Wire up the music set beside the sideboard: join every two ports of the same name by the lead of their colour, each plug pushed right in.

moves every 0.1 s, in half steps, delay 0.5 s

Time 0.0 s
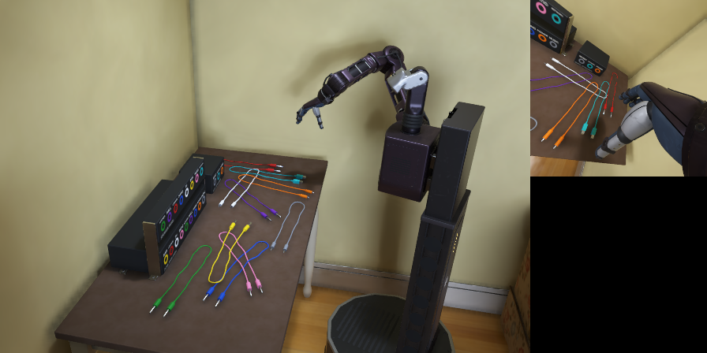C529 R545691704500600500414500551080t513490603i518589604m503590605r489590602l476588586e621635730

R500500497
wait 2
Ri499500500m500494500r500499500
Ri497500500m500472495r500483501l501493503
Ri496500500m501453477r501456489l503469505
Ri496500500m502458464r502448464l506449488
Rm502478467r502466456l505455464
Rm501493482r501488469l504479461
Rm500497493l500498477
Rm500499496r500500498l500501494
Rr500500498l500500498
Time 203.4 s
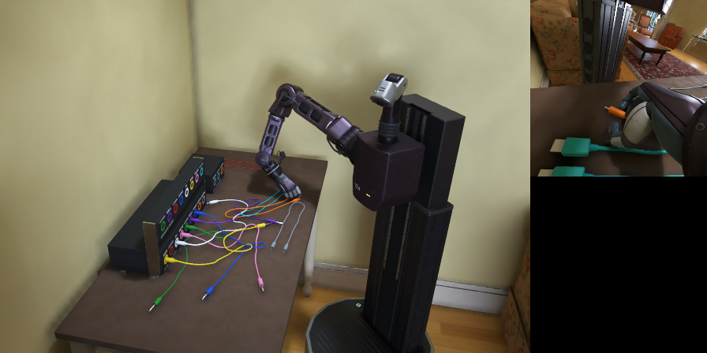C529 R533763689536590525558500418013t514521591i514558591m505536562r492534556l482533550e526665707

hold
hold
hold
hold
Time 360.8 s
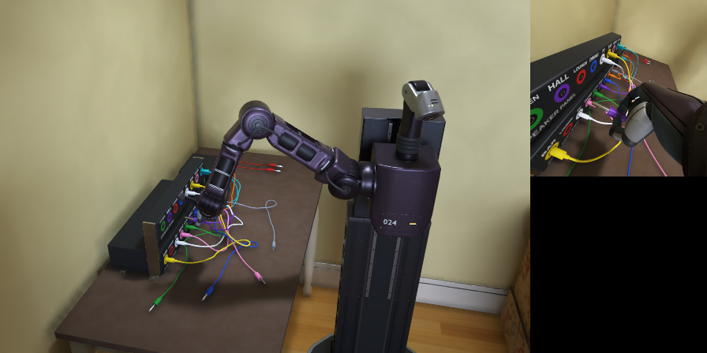C529 R448724582460591510525500597001t514530590i515550591m505537553r492536547l482535543e495628561

hold
hold
hold
hold
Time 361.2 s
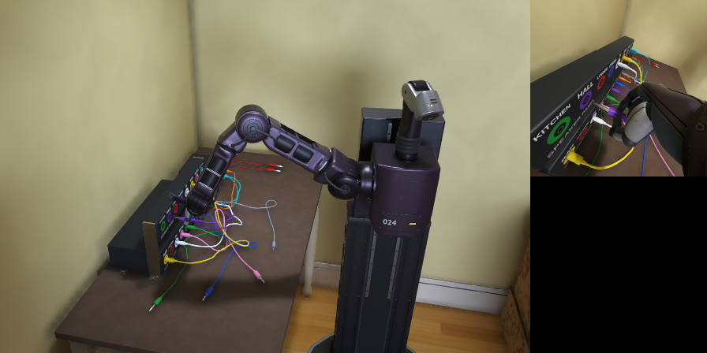C529 R440725584459591509522500597001t514530590i515550591m505537553r492536547l482535543e493632563

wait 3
R500498500499500496500
R499496499497502491500
R497496500497502489500
R496496499499502490500
R494498500499502490500
R492498500497502491500
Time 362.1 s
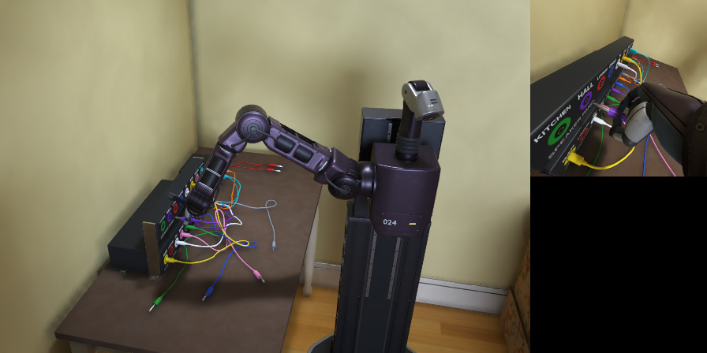C529 R440725584459591509523500597001t514530590i515550591m505537553r492536547l482535543e493632563

R489498503
R489498503500500500500
R493498501504500510500
R497498500506500520500t504517490i504482486
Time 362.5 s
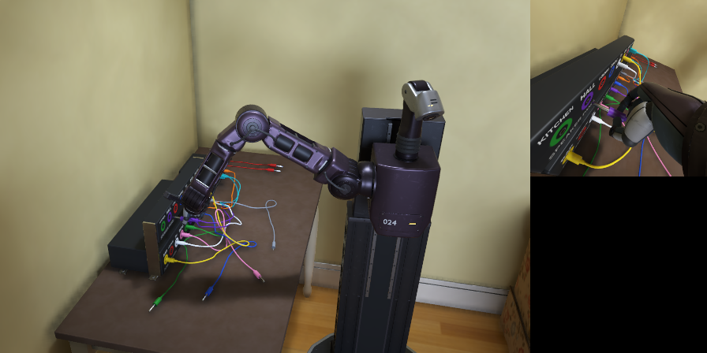C529 R439724584465593508524500597001t514530590i515550591m505537553r492536547l482535543e492633565

R500498497506500525500
R501498499504500524500
R501498499504500516500
hold
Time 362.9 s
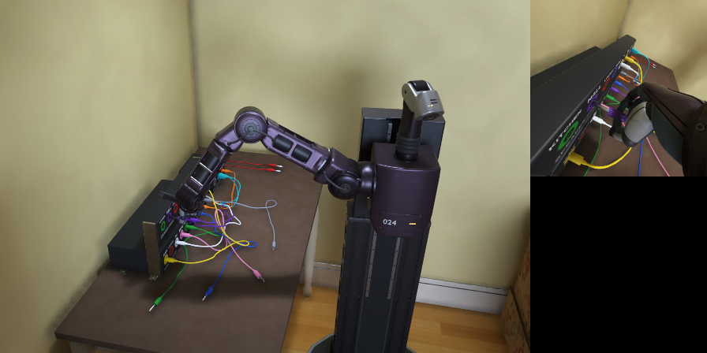C529 R437724584468595508524500597001t514530590i515550591m505537553r492536547l482535543e491634567

hold
hold
hold
hold
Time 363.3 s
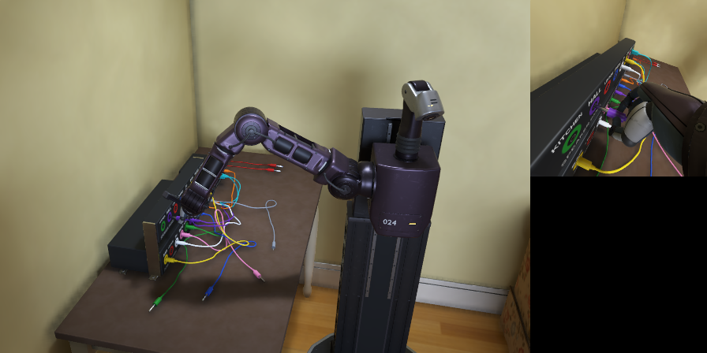C529 R436724584455589511524501597001t514530590i515550591m505537553r492536547l482535543e492634563

R501498496500502500500t504523484i506478481
R500496494500506500500t504524483i506477480
R494496497
R489498500
R486498503501502501500
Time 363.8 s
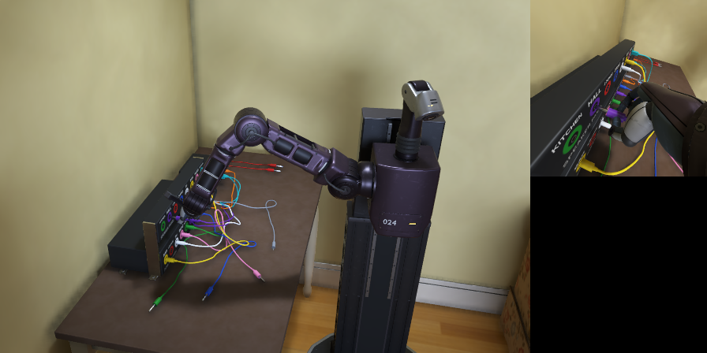C529 R436724584453588512524500597001t515529591i515550591m505537553r492536547l482535543e492634562

R484498501501506501500
R484498501500506500500
R482498501499506501500
R482498501499506501500
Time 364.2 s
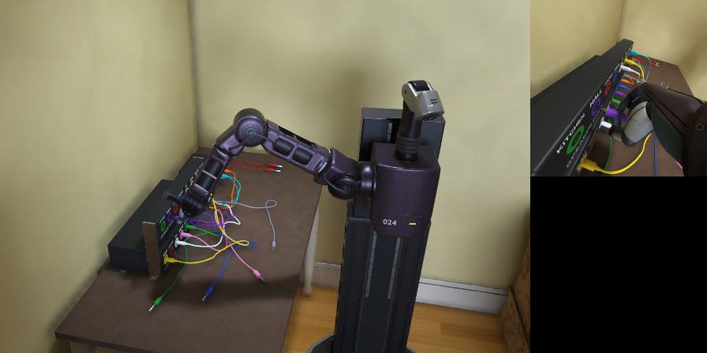C529 R435724584454588513527500596001t515530591i515550591m505537553r492536547l482535543e491634562

R480498500501506501500
R479498501501506501500
R479498501500506500500
R479498501500506500500
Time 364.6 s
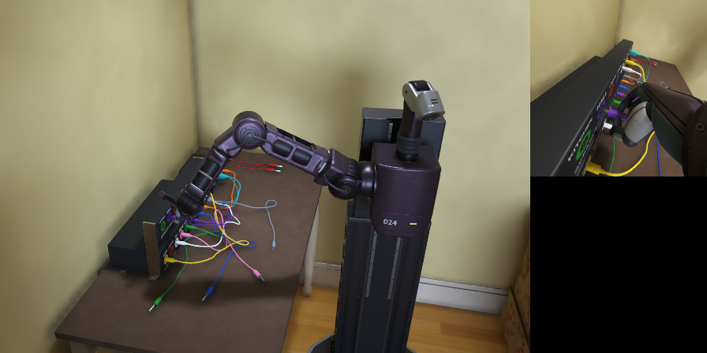C529 R432724585454588515530500595001t513530590i515551591m505537553r492536547l482535543e490636562

R480498500500508500500
R480498500500510503500
R479498498500510503500t507523482i506476481
R482496498501502501500
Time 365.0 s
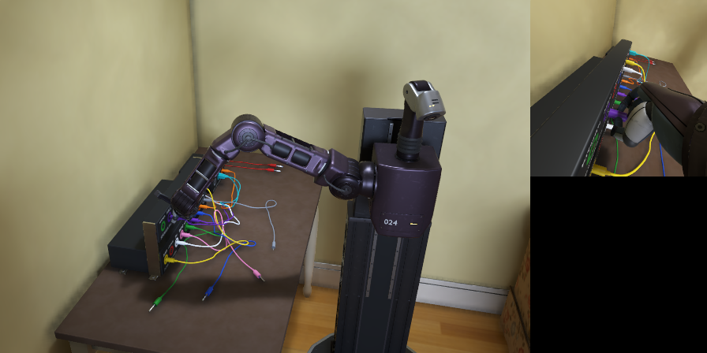C529 R430724585454587517534500594001t512531590i515551591m505537553r492536547l482535543e489639563

R484494501500492500500
R486496503500486500500
R489498503499484501500t510522484i507474480
R490498501
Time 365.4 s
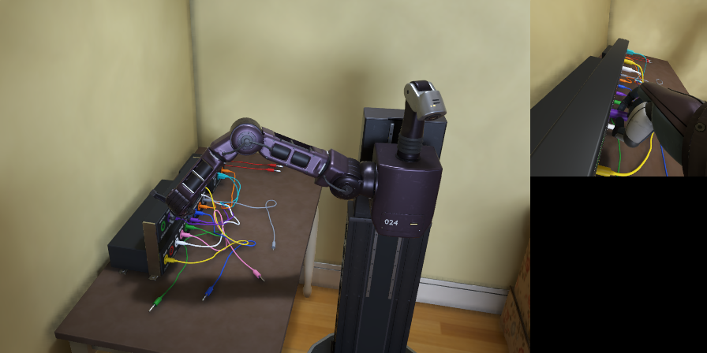C529 R428724586456587519540500592000t510532589i515552592m505537553r492536547l482535543e487642564

R493498499501496501500
R493498499
R493498499500500500500
hold
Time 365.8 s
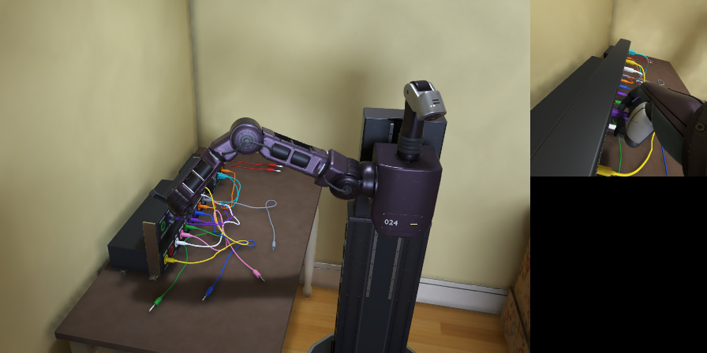C529 R428724586455588518537500593000t509533588i515553592m505537553r492536547l482535543e487642564

hold
hold
R501498499t505512493i503485492
R507500499t499500500i500499500
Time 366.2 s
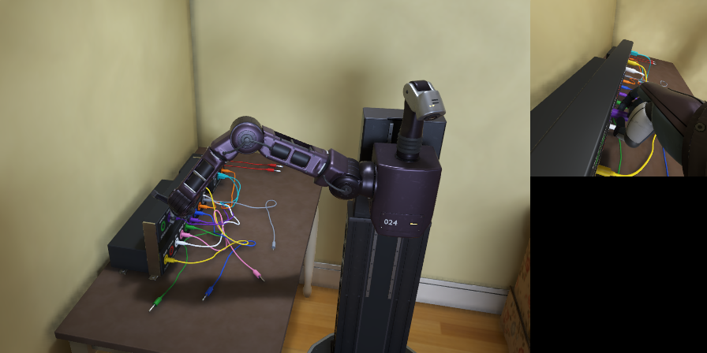C529 R428724586454587517534500594000t509533589i515552592m505537553r492536547l482535543e488640563

Rt500498500i500502500
Rt499496499i499504500
Rt500490501i499507500m500500502r500500501l500500501
R506496497t503489502i499507500m500500505r500498505l500499504
R511478497t504493502i500503500m500499506r500499503
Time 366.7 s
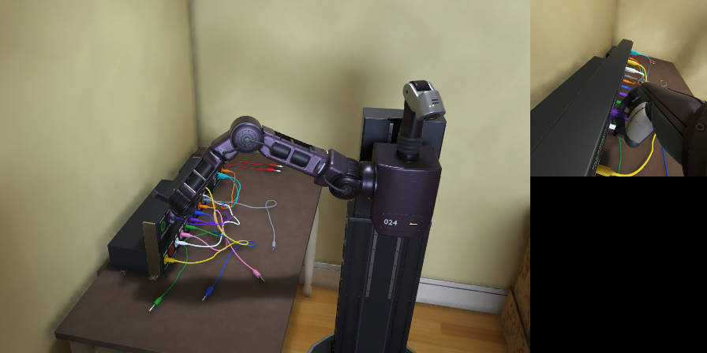C529 R428724586454587517535500594000t509533589i515552592m505537553r492536547l482535543e488640563

R523460494i500499500m500499506r500498505
R548452489t502500500m500500504r500499504l501498503
R574458483i500498500m500500503r500499504l501499503
R593472478500500497500t501501500r500500502
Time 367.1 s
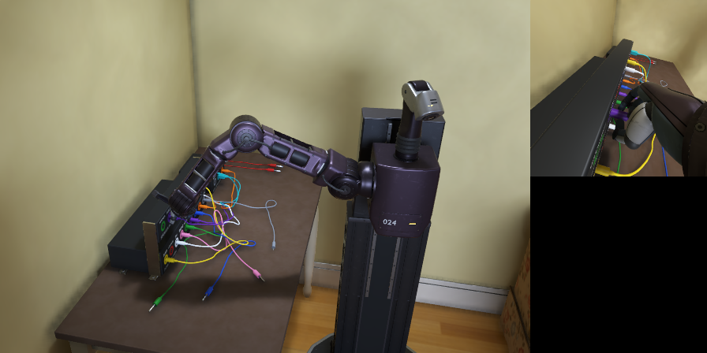C529 R429724585454587516534500594007t509527589i514557592m505537553r492536547l482535543e488639563

R601484477
R586492479t501500500l500500501
R564494485500502497500
R534496492
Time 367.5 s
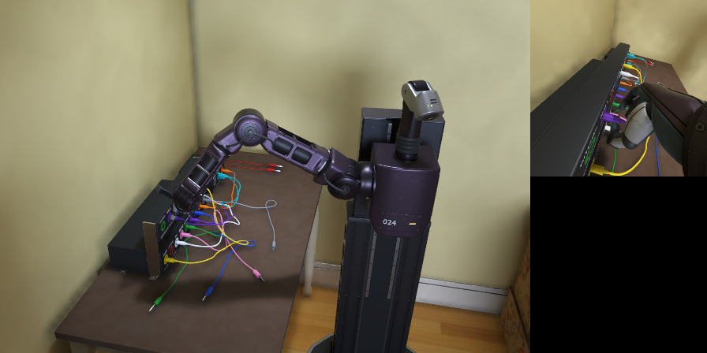C529 R433718584454587516534501594014t513520591i514559592m505536561r492534553l482533547e492633563

R514500497
hold
hold
hold
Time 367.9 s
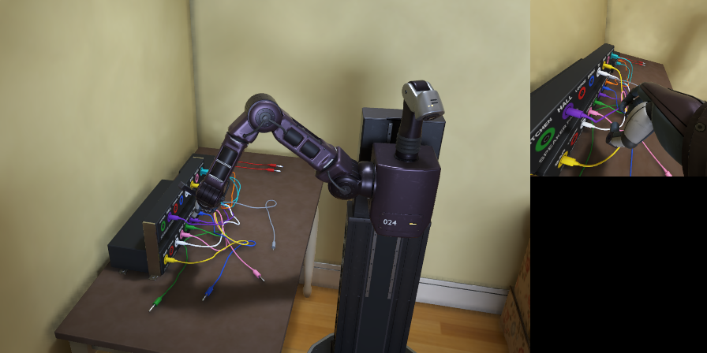C529 R450714580455588516534500594013t514521591i514558592m505536562r492534555l482532549e500622559

B497501502
B487503509
B473505518
B459508527
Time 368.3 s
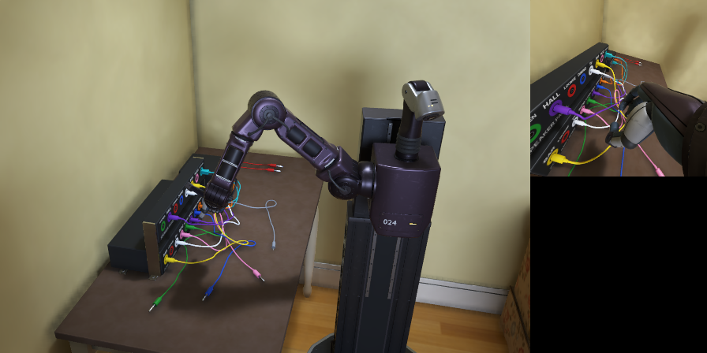C529 R455714579456588516535500594013t514521591i514558592m505536562r492534555l482532550e502621559

B449510534
B442512538
B438512541
B439511540
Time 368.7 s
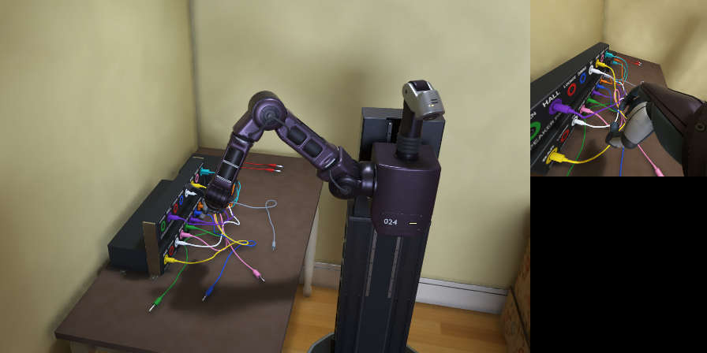C529 R455714579456588516533499594013t514521591i514558592m505536562r492534555l482532550e502621560

B444510538
B452509533
B462508526
B476505516
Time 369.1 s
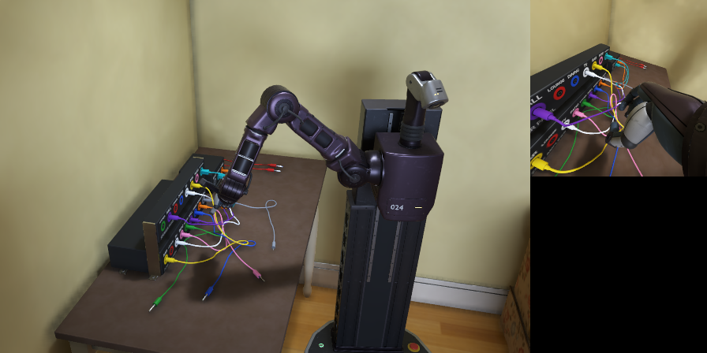C529 R463714587454588511524500597013t514521591i514558592m505536562r492534555l482532550e510620570

B490502507
hold
hold
R503498500
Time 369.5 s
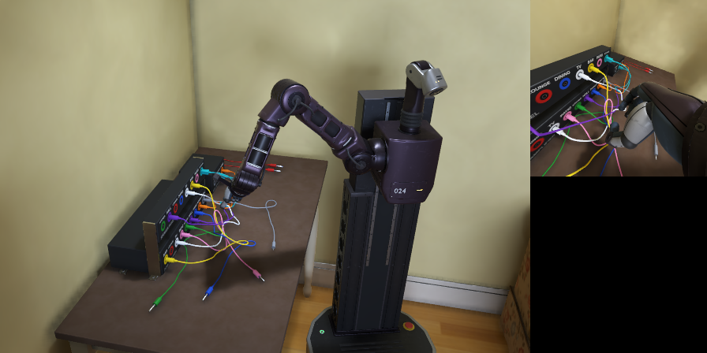C529 R469714595453588506513500599013t514521591i514558592m505536562r492534555l482532550e518621583

hold
hold
hold
hold
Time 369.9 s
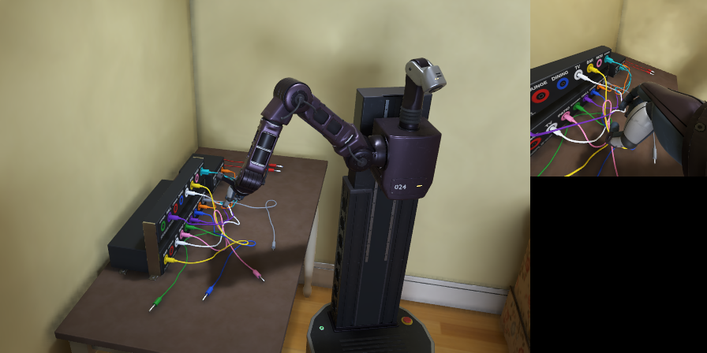C529 R470714595453588505511500599013t514521591i514558592m505536562r492534555l482532550e520621587

R501504490500492500500
R500510480500482500500
R497516469500472500500
R495520460499464499500
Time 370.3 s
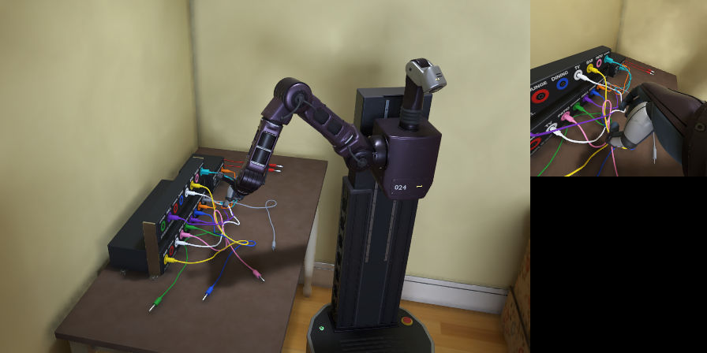C529 R470714596453588505511500599013t514521591i514558592m505536562r492534555l482532550e520620587

R496522456500460497500
R496522453500458497500
R495518455501458499500
R495516455500458500500
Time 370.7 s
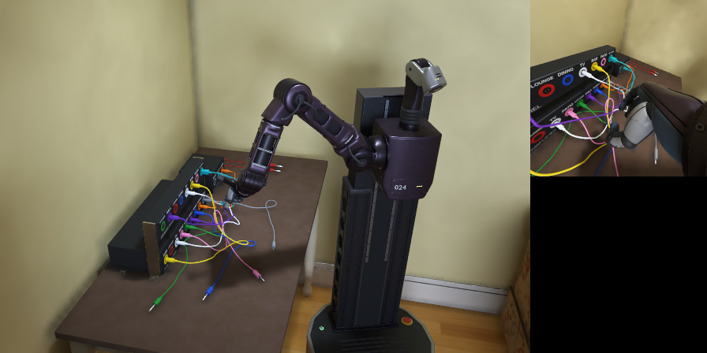C529 R469715593453588502504500600013t514521591i514558592m505536562r492534555l482532550e520621586

R495514455500458500500
R495514455499458499500
R495514455500458497500
R495514455501458499500
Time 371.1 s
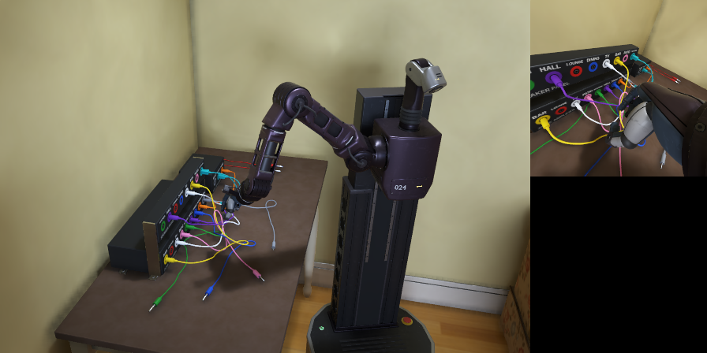C529 R468720584456589490477500597013t514521591i514558592m505536562r492534555l482532550e520622583

R495516455501458499500
R495518455500460500500
R495522455500460500500
R493528453500458500500
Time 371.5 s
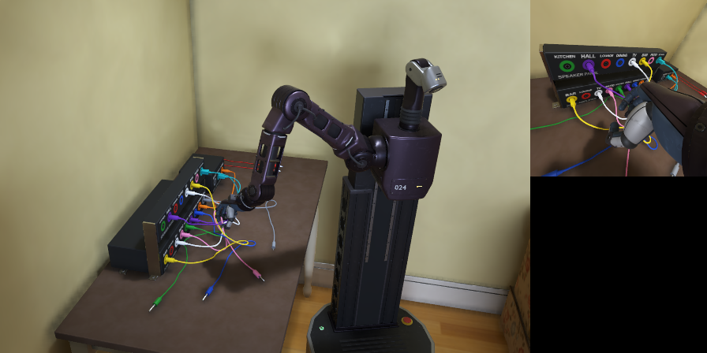C529 R467723575461589478451500587013t514521591i514558592m505536562r492534555l482532550e519624581

R495536455501458499500
R493546456501460499500
R495566463500466500500e460564503
R496582470500472500500
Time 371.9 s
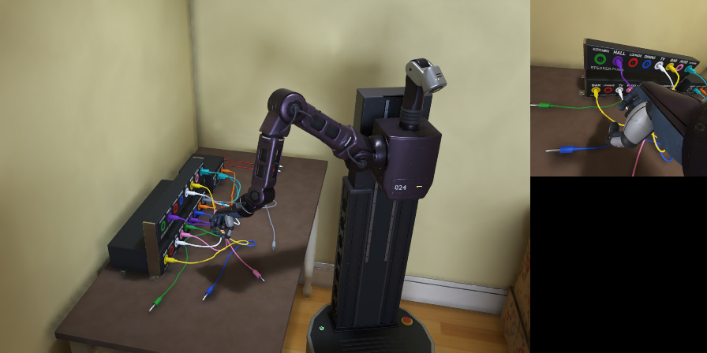C529 R466726566469590469429500570013t514521591i514558592m505536562r492534555l482532550e516627582

R500580483500484500500
R501560493
R503532500
hold
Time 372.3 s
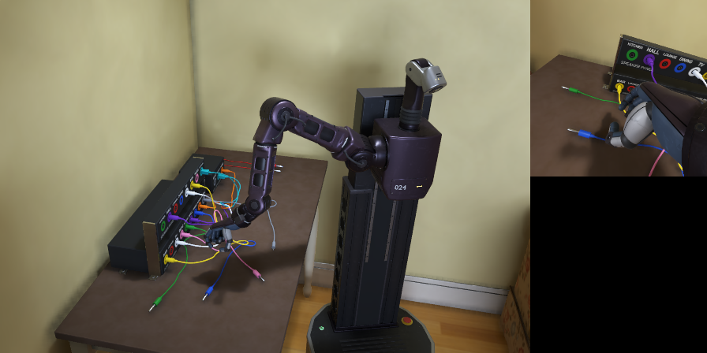C529 R464734557480591463412500548013t514521591i514558592m505536562r492534555l482532550e511633584

hold
hold
hold
R494510489500498500500
